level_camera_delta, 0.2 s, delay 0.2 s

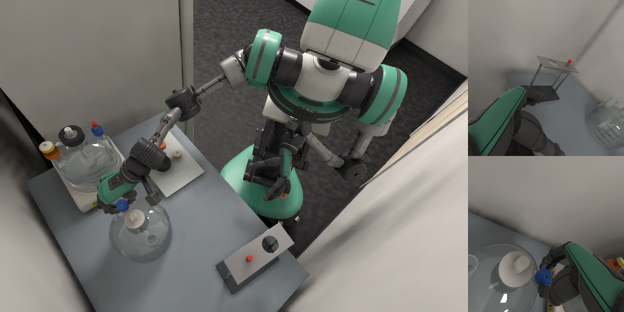R -218 725 257, 0 100 0, -91 0 -42, 24, tips 10 26 124, 24 63 125, 7 67 126, -10 41 58, -21 40 53. L 182 742 365, -82 48 -32, -40 -9 91, 96, tips 15 12 123, 21 -106 124, 4 -106 125, -13 -107 122, -28 -104 102. Base. Camera 893, 11 85 52, 99 -13 0

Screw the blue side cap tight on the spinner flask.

R500483501500500500507t500495500i500506500m500506500r500500501l500499501 L500500500 B500500500
